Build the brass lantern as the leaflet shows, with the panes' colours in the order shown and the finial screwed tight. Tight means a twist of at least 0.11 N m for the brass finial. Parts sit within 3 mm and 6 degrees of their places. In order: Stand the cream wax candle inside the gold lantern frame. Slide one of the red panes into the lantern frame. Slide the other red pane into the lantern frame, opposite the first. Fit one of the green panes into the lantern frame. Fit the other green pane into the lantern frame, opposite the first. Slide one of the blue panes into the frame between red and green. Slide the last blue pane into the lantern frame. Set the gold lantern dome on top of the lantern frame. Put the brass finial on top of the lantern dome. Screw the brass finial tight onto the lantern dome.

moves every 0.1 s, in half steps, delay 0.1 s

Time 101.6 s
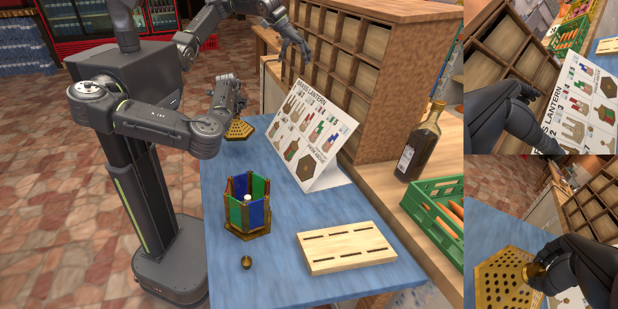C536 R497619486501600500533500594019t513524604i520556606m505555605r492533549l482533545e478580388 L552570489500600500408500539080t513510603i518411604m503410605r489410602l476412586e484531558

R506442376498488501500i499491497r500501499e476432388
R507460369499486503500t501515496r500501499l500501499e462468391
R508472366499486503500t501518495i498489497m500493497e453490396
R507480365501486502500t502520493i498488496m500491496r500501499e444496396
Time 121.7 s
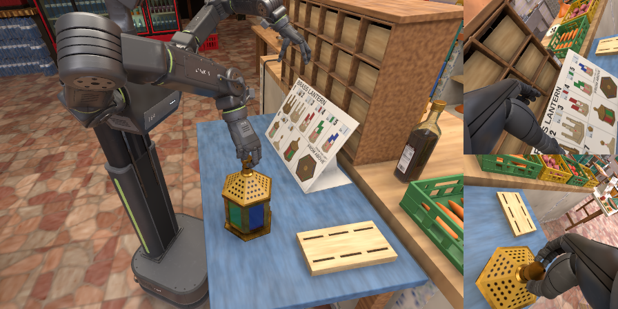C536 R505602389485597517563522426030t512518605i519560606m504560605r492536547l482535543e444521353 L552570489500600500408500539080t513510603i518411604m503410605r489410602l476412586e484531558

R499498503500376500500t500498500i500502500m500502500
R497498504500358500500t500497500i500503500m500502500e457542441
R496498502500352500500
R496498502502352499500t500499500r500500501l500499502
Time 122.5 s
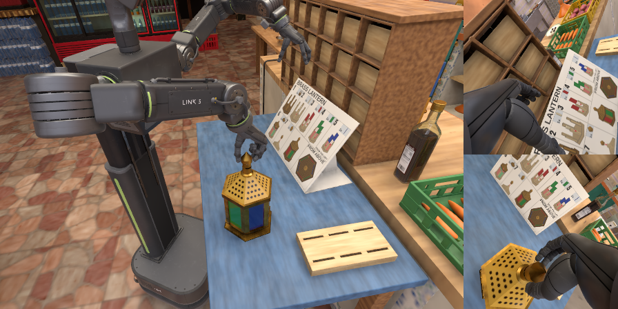C536 R505602390482597484574524563036t512515605i519563605m505563605r492534552l482533547e437538339 L552570489500600500408500539080t513510603i518411604m503410605r489410602l476412586e484531558

R494498501502350499500r500500502e539556502
R492498502502350499500l500500501
R492500502502350499500r500500502e556506531
R492500502503350501500r500500502l501499502e559468550
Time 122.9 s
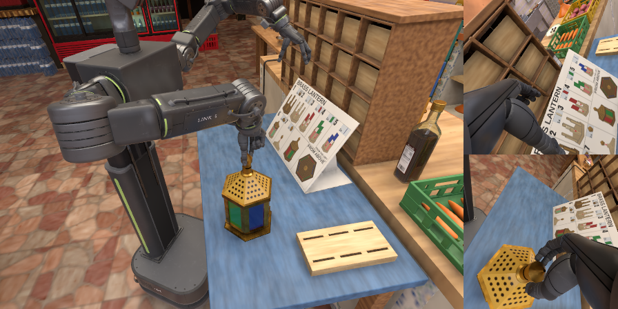C536 R505602389500597477503523597036t512515605i520563605m505563605r492534554l482534549e443545340 L552570489500600500408500539080t513510603i518411604m503410605r489410602l476412586e483531558

R494498501501376502500e553448556
R496496500500420500500
hold
hold
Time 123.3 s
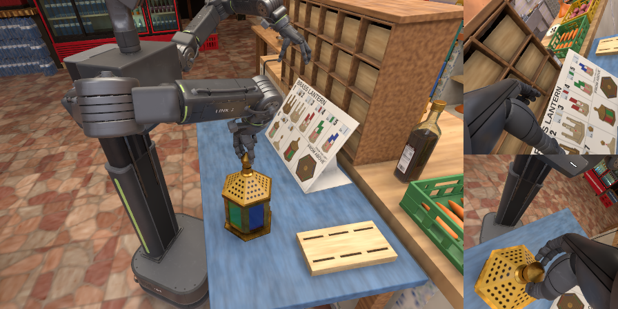C536 R505602390512597481451522584036t512515605i520563605m505563605r492533555l482533550e449539347 L552570489500600500408500539080t513510603i518411604m503410605r489410602l476412586e483531558

hold
hold
hold
hold
R497500499500506500500t500505500i500495500m500495500
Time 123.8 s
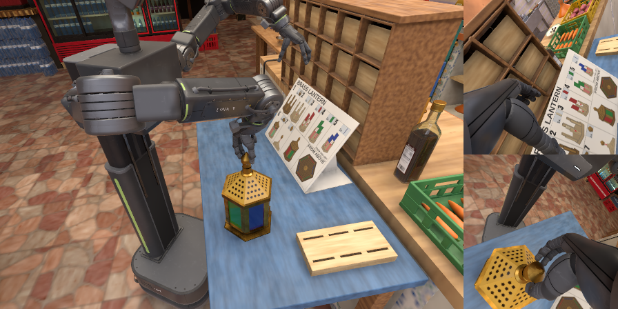C536 R505602390512597481450523584036t512515605i520563605m505563605r492533555l482533550e449539347 L552570489500600500408500539080t513510603i518411604m503410605r489410602l476412586e483531558

R497500499500514500500t501509498i499495499m500496499l500500499
R499500498500534500500t500502500i500498500m500499500l499500500e491492496
R500498500500556500500t501505499i500497499m500498499
R500498500500588500500t502518496i499491498m500492498r500501498l500500499e468478488
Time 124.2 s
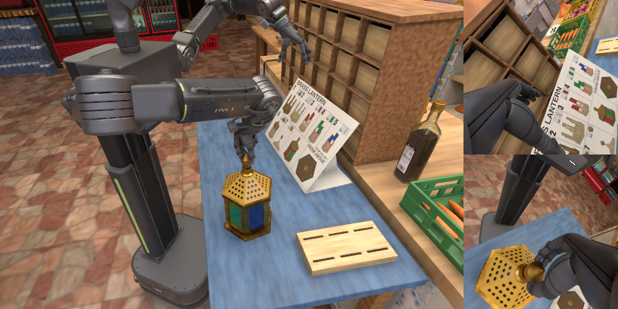C536 R505602390508597479464523590030t512518604i520560605m505560605r492533555l482533550e448538346 L552570489500600500408500539080t513510603i518411604m503410605r489410602l476412586e483531558

R500498500500614500500t504530489i498484495m499486495r500500497l501500498e456484478
R500498500502632499500t505533487i498483495m499486495
R500498500502640499500t505531488r500500498l501501498e451476481
R500498500502644499500t505527490i498486496m500489496r500500498l501500498e456468490
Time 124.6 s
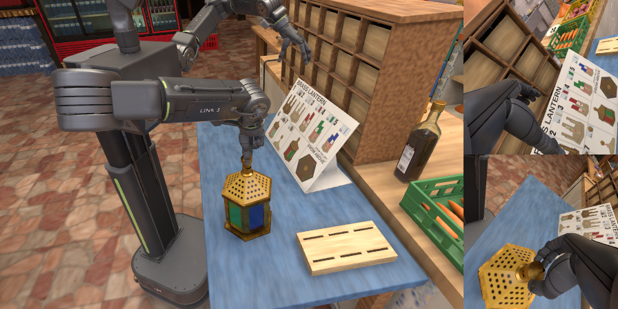C536 R505602389493597478528523593025t511520604i521558605m505557604r492534552l482533548e441534343 L552570489500600500408500539080t513510603i518411604m503410605r489410602l476412586e483531558

R500498500502644499500t504522494i498489498m500492498r500500498e466478491
R500498500501644497500t504516496i498492499m500495499r500500498l500500498e477486494
R499498498499642498500t505512497i498494499m500497499r500500498l500500498e489488501
R499500498499642498500t505509498i499496499m501498499r500500498e502486508
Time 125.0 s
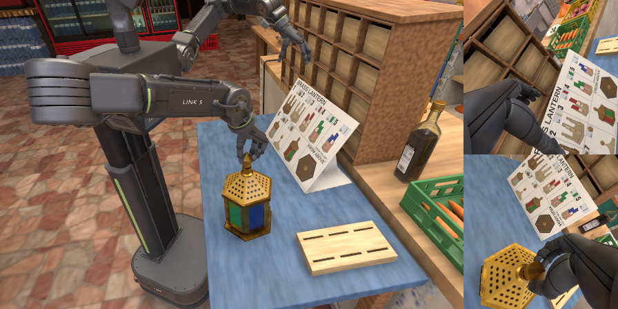C536 R505602389479597490587523543026t510519604i520558605m505558605r492534550l482533545e436531342 L551570489500600500408500539080t513510603i518411604m503410605r489410602l476412586e483531558

R499500498499642498500t505506499i499497499m501498500r499501498l500501499e518482520
R499498498499644498500t504505499m500499500r499501499
R497498499499644498500t505508499i499495499m500497500r499502500
R497500499497644499500t504513497i499493498m500495498r500501500e550464555
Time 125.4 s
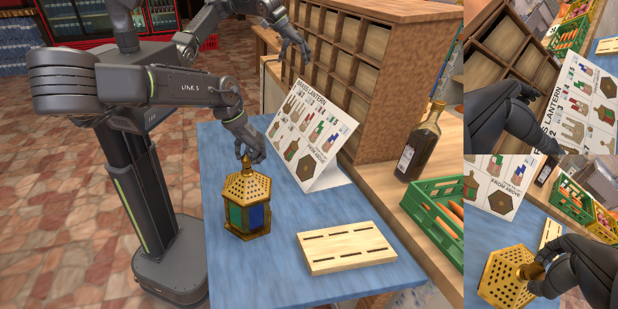C536 R505602389478597509592524467028t512519604i520559605m505559605r491535548l482534544e439527346 L551570489500600500408500539080t513510603i518411604m503410605r489410602l476412586e483531558

R496500497497636499500t504517496i499491498m500493498r500501499l500501499e551458566
R497500499497600499500
Rt504517496i499491498m500493498r500501499
hold
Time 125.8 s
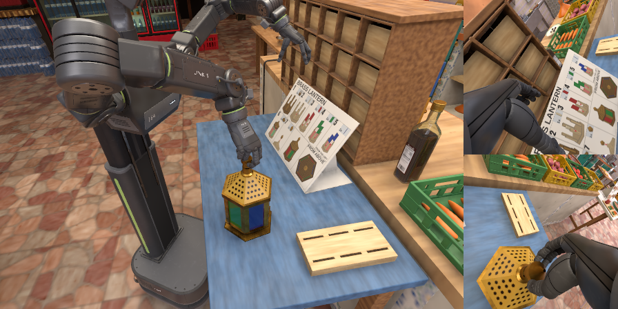C536 R505602389487597519556523420026t512520604i520559605m505559605r492536548l482535543e445522354 L551570489500600500408500539080t513510603i518411604m503410605r489410602l476412586e484531558

Rt504516496
Rt504514496i498492498m500494498
Rt504513497
R498498501500492500500t502507499i499496500m500497500
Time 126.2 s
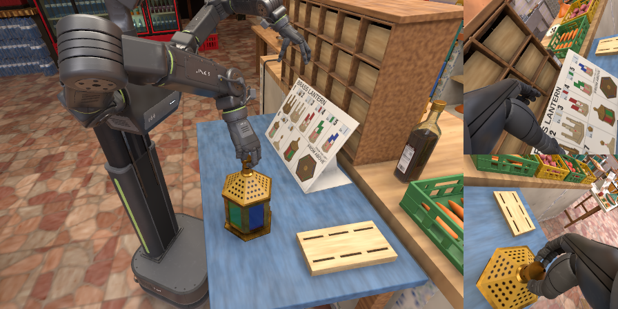C536 R505602389488597519554522419027t512519604i520559605m505558604r492536547l482535543e445522354 L551570489500600500408500539080t513510603i518411604m503410605r489410602l476412586e484531558

R499498503500476500500t500501500i501500500m501500500
R499500503500446500500t500499500i501501500m500501500
R500500504500406500500t500499500i501501500m500502500e471520463
R500500504500376500500t500498500i500502500m500502500
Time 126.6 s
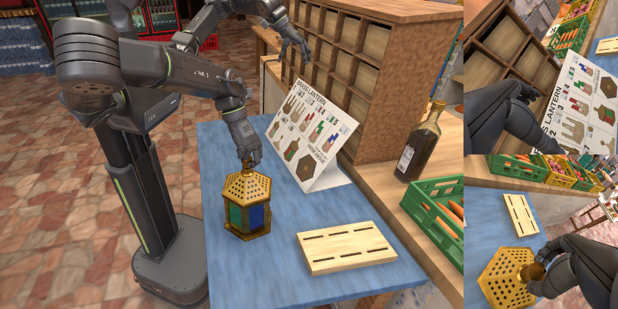C536 R505602389483597515572523435030t512518604i521560605m505561605r492536547l482535543e443523351 L552570489500600500408500539080t513510603i518411604m503410605r489410602l476412586e484531558

R499498503500358500500t500498500i500502500
R496498502500352500500t500498500e463548447
R496498502501350497500
R497498504501350497500i500501500r500500501l500500502
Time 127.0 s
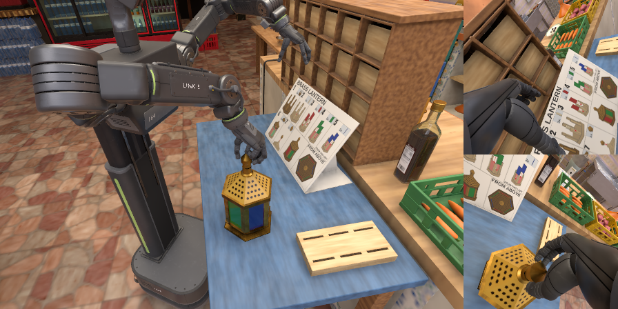C536 R505602390476597498597524507034t512516604i521562605m505562605r492536547l482535543e437530343 L551570489500600500408500539080t513510603i518411604m503410605r489410602l476412586e483531558

R496500502501350497500m500501500r500498505l500498504
R496500502502352499500t501500500i499501500r500499504l500499503e514566479
R496500500502350499500l501498503
R494498501503350501500r500500502l501499503
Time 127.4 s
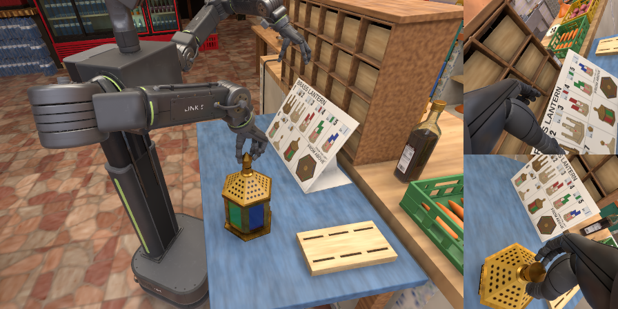C536 R505602390486597481560524577035t512515604i520563605m505563605r492535552l482533547e438541338 L552570489500600500408500539080t513510603i518411604m503410605r489410602l476412586e484531558

R492498502503350501500e551548514
R492498502503350501500r500500502e556508531
R492500502503350501500r500500502l500500501e560464552
R494500501502376499500e552448554
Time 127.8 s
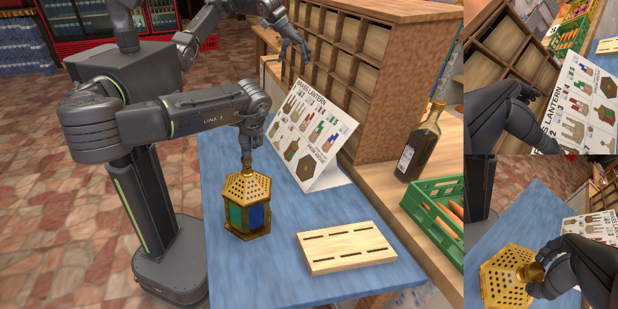C536 R504602390504597478482523596035t513515604i520563605m505563605r492535554l482533550e446544342 L552570489500600500408500539080t513510603i518411604m503410605r489410602l476412586e483531558

R496498500500420500500
Rr500499501
hold
hold
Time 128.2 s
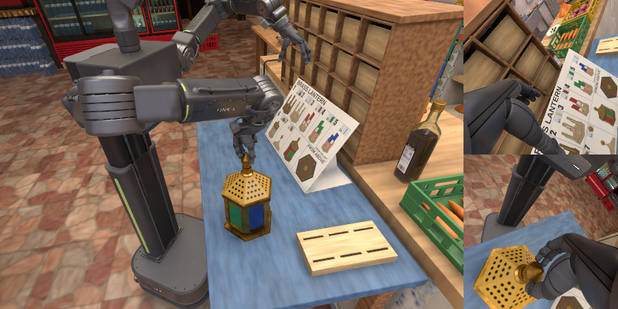C536 R505602390511597481450522584035t513515604i520563605m505563605r492534555l482533550e450539347 L552570489500600500408500539080t513510603i518411604m503410605r489410602l476412586e483530558

hold
hold
hold
R497498499500506500500t500505500i500495500m500496500
R497498499500514500500t501509498i500496499m500496499r500500499
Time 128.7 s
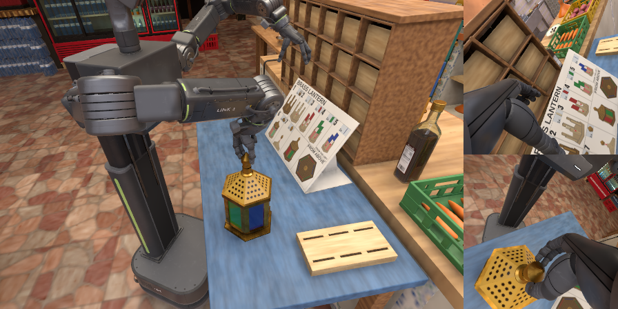C536 R505602390511597480450523584033t513516604i520562605m505562605r492534556l482533550e450539347 L552570489500600500408500539080t513510603i518411604m503410605r489410602l476412586e483530558

R498498501500534500500t500501500i500498500m500499500r499500500e488492495
R498500501500556500500t500505500i500497500m500499500
R500498500500588500500t502518496i499491498m500493498r500500498l500501498e467478486
R500498500499614498500t503531489i498485496m500486495l501500498
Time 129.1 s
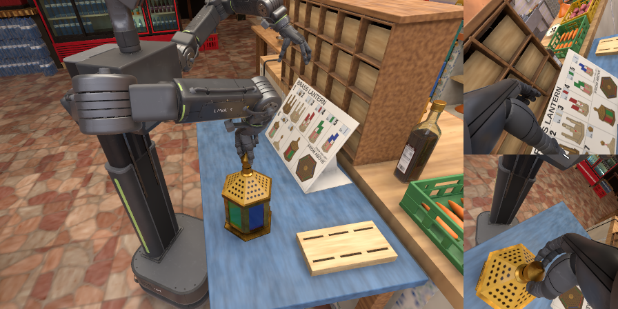C536 R505602390505597478475523594028t511518605i520559605m505558604r491534555l482533549e447537345 L552570489500600500408500539080t513510603i518411604m503410605r489410602l476412586e483531558

R502498499501632497500t505531488i498485495r501500497l501500498e451474481
R500498500501640497500t505527490i499485496m500489496l501500498e449474482
R500498500502644499500t504523493i499488497m500491498r500500498e457476487
R500498500502644499500t504518495i499491498m500494498r500500498l500500498e467486488
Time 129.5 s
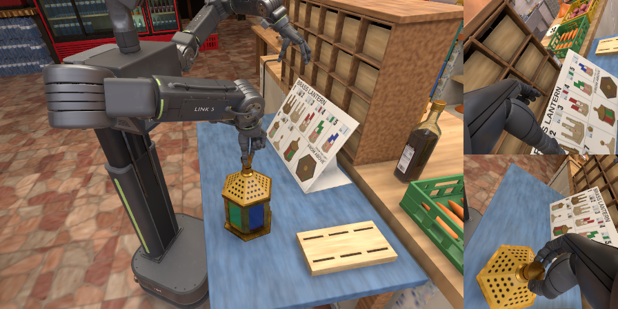C536 R505602389489597479547523585025t511520604i521558605m505557604r492534552l483533547e439533342 L551570489500600500408500539080t513510603i518411604m503410605r489410602l476412586e483531558

R500498500502644499500t504513497i498493499m500496499r500500498l500500498e477492492
R499498498501642497500t505510498i499495499m500497499r500500498e488490499
R499498498501644497500t505507499i499496499m500498500r500500498l500501498
R499500498499644498500t505506499i499497499m500499500r499501499l500501499e519476522
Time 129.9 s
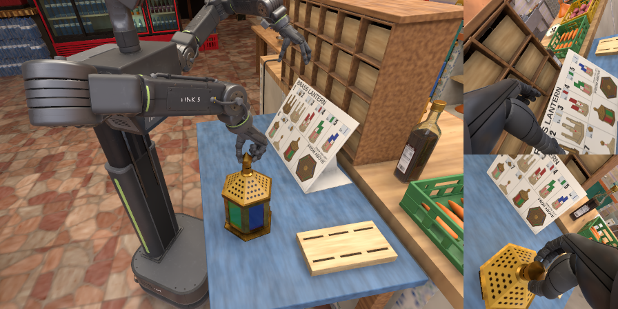C536 R505602389477597494594523525027t511519604i520559605m505558604r492533549l482533545e436530342 L552570489500600500408500539080t513510603i518411604m503410605r489410602l476412586e483531558

R499498498499644498500t504504499l500501500
R497498499499644498500t504507499i499496499m500498500r500501501
R497498499497644499500t504511498i499494499m500496499r500501500e548464556
R496500497497636499500t504516496i499491498m500493498r500501499e551460566
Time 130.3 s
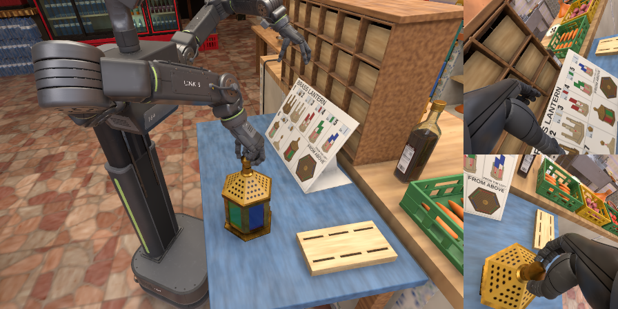C536 R505602389481597513583523449028t512519604i520559605m505559605r492535549l482534545e441526348 L551570489500600500408500539080t513510603i518411604m503410605r489410602l476412586e484530558

R497500499497598499500t504518496i499490498m500492498l500501499
R498498501497556499500t503517496r500501498
R498498501t503516496i499491498m500494498
Rt503513497i499493499l500500499
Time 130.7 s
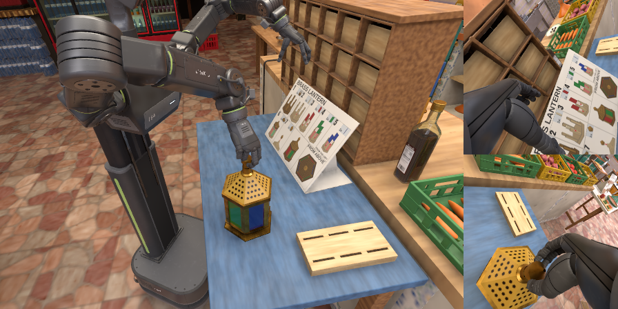C536 R505602389488597519554522419026t512520604i520559605m505558605r492536548l482535544e445522354 L551570489500600500408500539080t513510603i518411604m503410605r489410602l476412586e484530558

Rt504511498i499494499m500496499
Rt503509498i499495499
R499500503500490500500t502505499i500497499m500498499
R499500503500476500500t500501500i500499500m500499500
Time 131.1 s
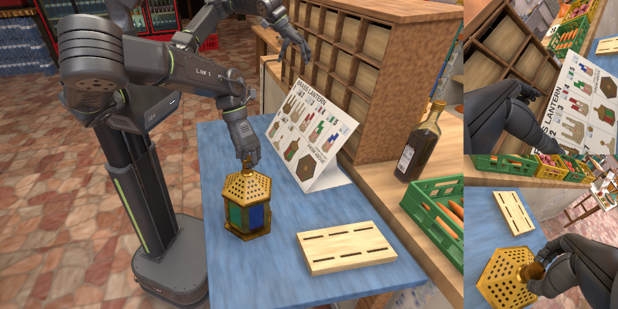C536 R505602389488598519554522419028t512519605i520559605m504559605r492536547l482535543e445522354 L551570489500600500408500539080t513510603i518411604m503410605r489410602l476412586e484530558

R499500503500446500500t500499500i500501500m500501500
R502500504501408502500t500499500i500502500m500502500e470522462
R500500504500376500500t500498500i500502500m500502500
R500498504500358500500t500497500i500503500m500502500
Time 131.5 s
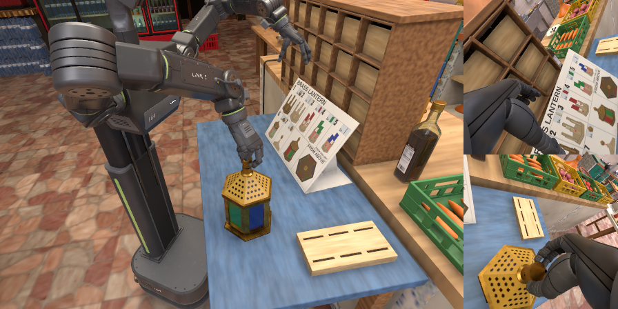C536 R505602390480597512582523448032t512517605i520561606m504561605r492536547l482535543e442525349 L552570489500600500408500539080t513510603i518411604m503410605r489410602l476412586e483531558

R497498504499352498500e463548447
R496498502501350497500r500500501l500500501
R496498502501350497500m501500500r500500503l501498502
R496498502502350499500m501501500r500499503l501498504
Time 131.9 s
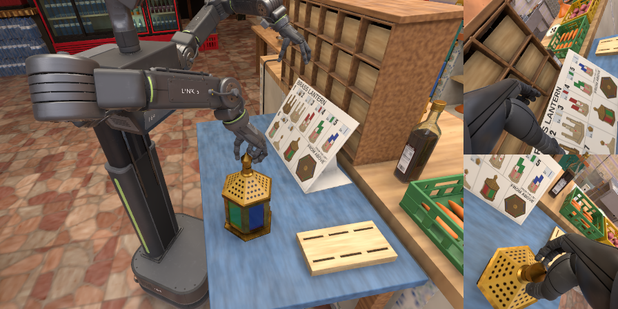C536 R505602390478597493594523527036t512515605i520563606m504562605r492536548l482534544e436533341 L551570489500600500408500539080t513510603i518411604m503410605r489410602l476412586e483531558

R496500502502350499500t501500500r500498505l500499503e515564481
R495500503502350499500r500499504
R494498501502350499500r500500503l500500501
R492498502502350499500r500500502l500500501e551548514
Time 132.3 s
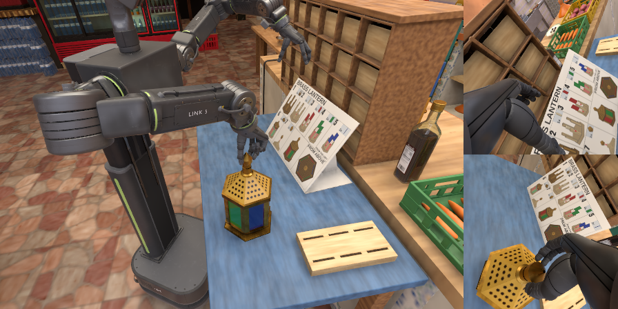C536 R505602390490597479543524587036t513515605i520563606m505563605r492534553l482533547e439543338 L552570489500600500408500539080t513510603i518411604m503410605r489410602l476412586e483531558

R492498502503350501500l500500501e556508531
R492500502501350502500r500500501l500500501e562466553
R494500501501376502500r500500501l500500501e552450554
R496498500500420500500l501500502
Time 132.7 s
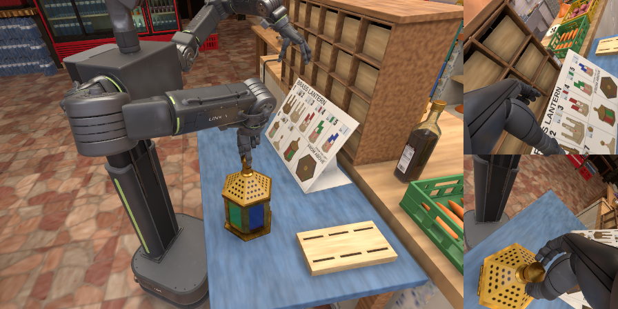C536 R505602390508597479465523591036t513515605i520563606m505563605r492534555l482533548e448542344 L552570489500600500408500539080t513510603i518411604m503410605r489410602l476412586e483531558

hold
hold
hold
hold
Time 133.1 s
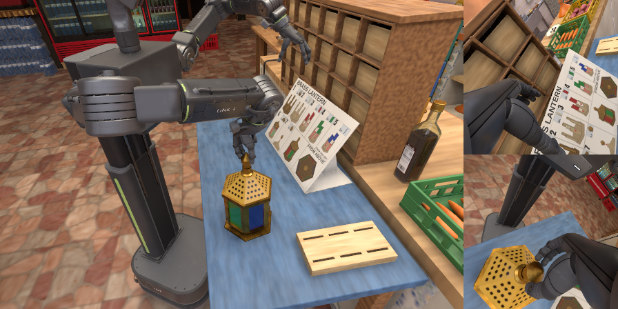C536 R505602390512597481450522584036t513515605i520563606m505563605r492534555l482533550e450539347 L551570489500600500408500539080t513510603i518411604m503410605r489410602l476412586e483531558

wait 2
R497498499500506500500t500505500i500495500m500495500
R497498499500514500500
R497498499500534500500i500498500m500499500e489490497
R497500499500556500500t501513497i499495498m500497498r500500499l500500499
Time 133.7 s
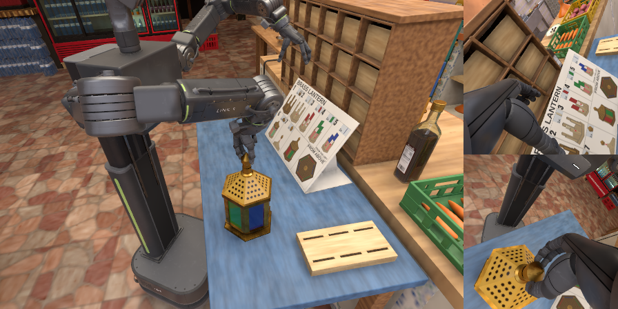C536 R505602390511597480454523586030t513517605i520560606m505559605r492534555l482533550e449539346 L552570489500600500408500539080t513510603i518411604m503410605r489410602l476412586e483531558

R500500500500588500500t502522493i499491497m500493497r500500497l500500498e468476488
R500498500500614500500t503523493i499490497m500492497e457480480
R501498502502632499500t503523493i499490498l500500498
R501498502501640497500t504522493m500493498r500500498l500500498e452472483
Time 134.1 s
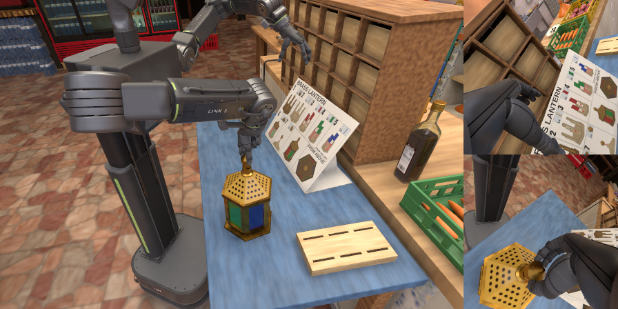C536 R505602389499597477500523597026t511520604i520559605m505558604r492534553l482533548e443535344 L552570489500600500408500539080t513510603i518411604m503410605r489410602l476412586e483531558

R500498500501644497500t504521494r500500498e458472489
R500498500502644499500t505518495i498492498m500495499r500500498l501501498e465482489
R500498500502644499500t505515496i498493498m500496499r500500498e477486494
R500498500502644499500t505512497i499495499m500497499r500500498l500500498e489488501
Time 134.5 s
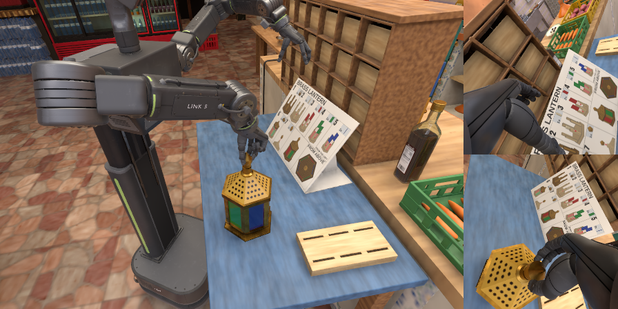C536 R505602389483597484570523567026t511520604i520559605m505558604r492534551l482534545e436532342 L551570489500600500408500539080t513510603i518411604m503410605r489410602l476412586e483531558

R500498500501644497500t505510497i499496499m500498499r500500498l500500498
R499498498499642498500t504510498e518482520
R499498498499642498500t505514497i499493499m500496499r499501499l500501499
R499498498497644499500t505521494i499489498m500492498
